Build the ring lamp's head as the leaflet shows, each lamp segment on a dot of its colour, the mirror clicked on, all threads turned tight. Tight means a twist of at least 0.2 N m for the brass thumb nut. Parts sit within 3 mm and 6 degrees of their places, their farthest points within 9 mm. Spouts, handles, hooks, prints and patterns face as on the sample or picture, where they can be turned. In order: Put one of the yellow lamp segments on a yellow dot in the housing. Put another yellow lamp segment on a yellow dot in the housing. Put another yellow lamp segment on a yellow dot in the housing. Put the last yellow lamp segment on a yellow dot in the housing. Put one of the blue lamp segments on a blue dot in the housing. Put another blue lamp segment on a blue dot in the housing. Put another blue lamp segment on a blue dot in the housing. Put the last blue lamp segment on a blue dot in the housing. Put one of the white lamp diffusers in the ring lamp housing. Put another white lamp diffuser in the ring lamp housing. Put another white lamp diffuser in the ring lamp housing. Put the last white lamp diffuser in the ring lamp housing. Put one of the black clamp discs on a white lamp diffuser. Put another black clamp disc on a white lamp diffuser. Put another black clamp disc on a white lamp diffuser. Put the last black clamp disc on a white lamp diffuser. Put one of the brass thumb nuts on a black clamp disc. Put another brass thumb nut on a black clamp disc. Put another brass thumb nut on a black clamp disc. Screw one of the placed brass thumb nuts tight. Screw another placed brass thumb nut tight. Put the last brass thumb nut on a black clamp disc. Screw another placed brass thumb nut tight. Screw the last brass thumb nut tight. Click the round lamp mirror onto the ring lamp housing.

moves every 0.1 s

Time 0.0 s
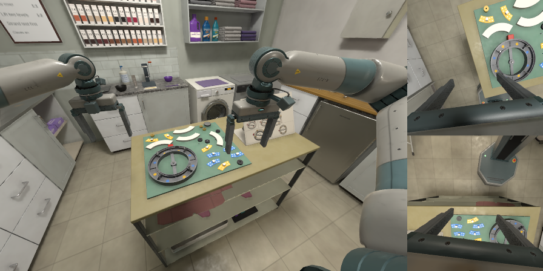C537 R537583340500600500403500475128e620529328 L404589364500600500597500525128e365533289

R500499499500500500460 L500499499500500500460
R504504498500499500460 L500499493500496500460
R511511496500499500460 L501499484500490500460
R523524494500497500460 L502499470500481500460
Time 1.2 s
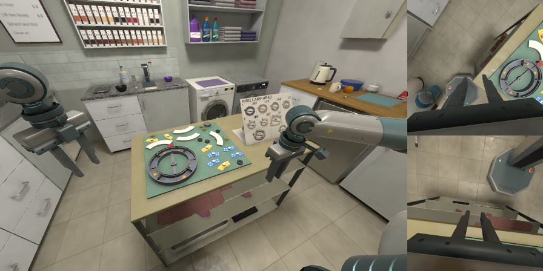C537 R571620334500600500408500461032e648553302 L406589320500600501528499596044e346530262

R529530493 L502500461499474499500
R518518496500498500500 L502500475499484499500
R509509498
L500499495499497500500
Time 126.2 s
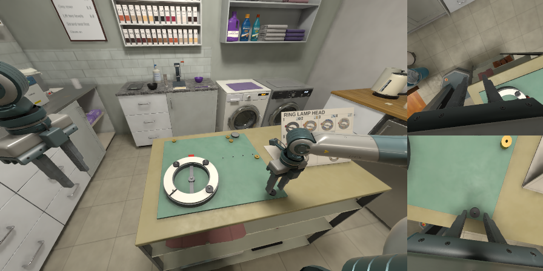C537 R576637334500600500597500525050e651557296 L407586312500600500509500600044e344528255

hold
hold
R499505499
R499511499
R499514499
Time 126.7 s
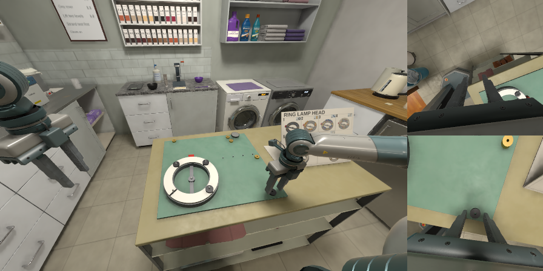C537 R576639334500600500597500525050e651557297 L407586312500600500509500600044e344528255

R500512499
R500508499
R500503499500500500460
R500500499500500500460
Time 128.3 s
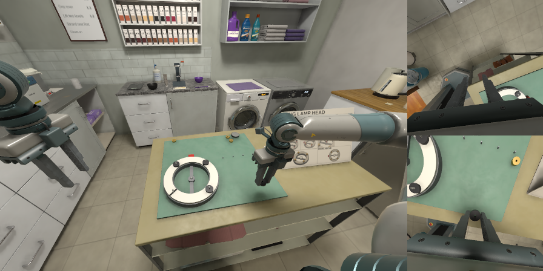C537 R556624333501600500597499525033e638547315 L407586312500600500509500600044e344528255

R423500494e430486565
R423501494e423490560
R423501495e420490553
R422501495
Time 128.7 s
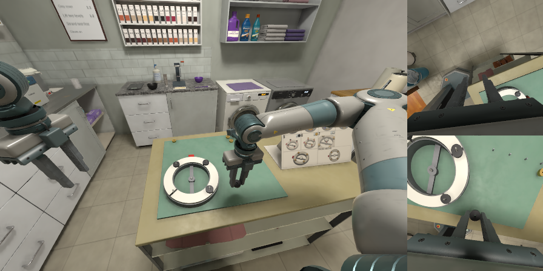C537 R530624332501600500597499525033e613543337 L407586311500600500509500600044e344528255

R422501495
R423501495
R423501495e417500526
R423502495e416499519
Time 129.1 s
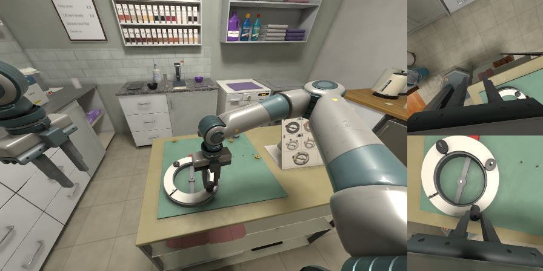C537 R503625330501600499597499525033e584541349 L407586311500600500509500600044e345528255

R424503495
R428505496
R434506497501500501500
R449506498
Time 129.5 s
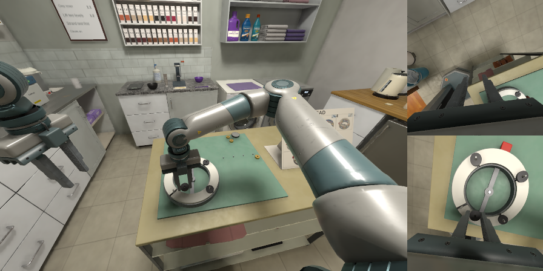C537 R478626329501600499597499525033e557542353 L407586311500600500509500600044e345528255

R464504498
R481502499
hold
hold
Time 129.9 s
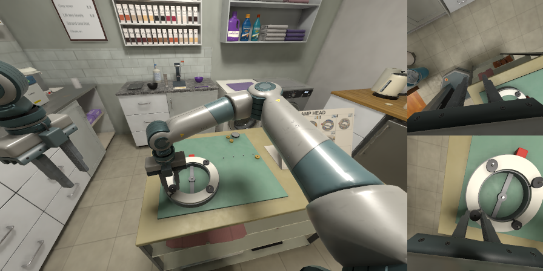C537 R468628329500600500597500525033e548544353 L407586311500600500509500600044e345528255

hold
hold
hold
hold
R503499500
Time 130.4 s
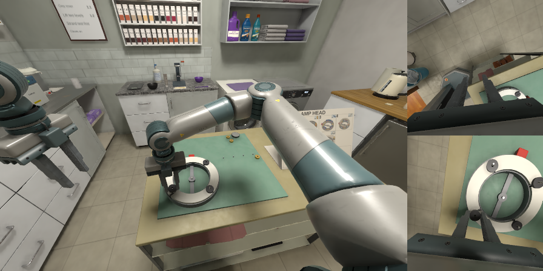C537 R468628329500600500597500525033e547544353 L407586311500600500509500600044e345528255

hold
R503500500
hold
hold
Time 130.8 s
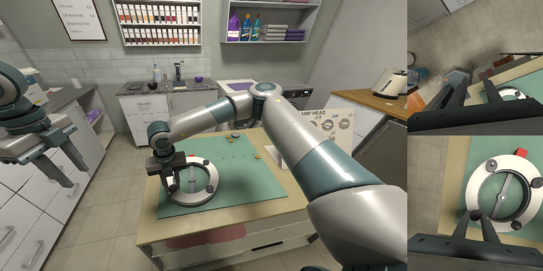C537 R468628329500600500597500525033e548544353 L407586311500600500509500600044e345528255

R501499499
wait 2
R501500499
R501502499
R501503499
R501504499
R501503499
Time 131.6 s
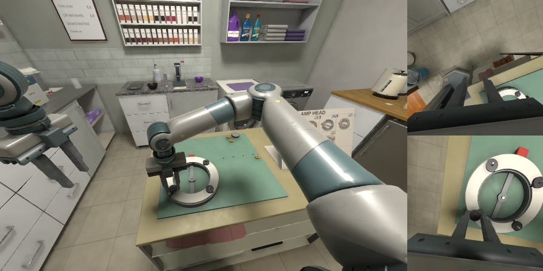C537 R468629329500600500597500525033e548545353 L407586311500600500509500600044e345528255

R502503499
hold
R501501499
R501500499
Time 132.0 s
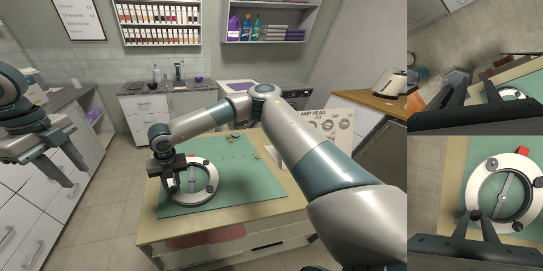C537 R468630329500600500597500525033e548545353 L407586311500600500509500600044e345528255

hold
hold
R501504499
R501509499
R501511499
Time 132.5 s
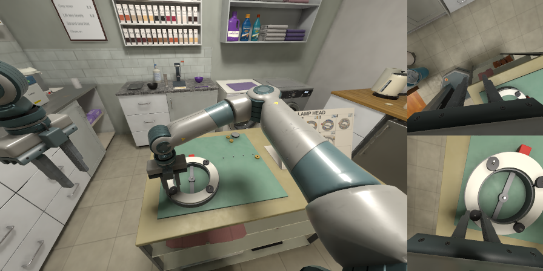C537 R468632329500600500597500525033e548546353 L407586311500600500509500600044e345528255

R501510499
hold
R501502499500500500511
hold
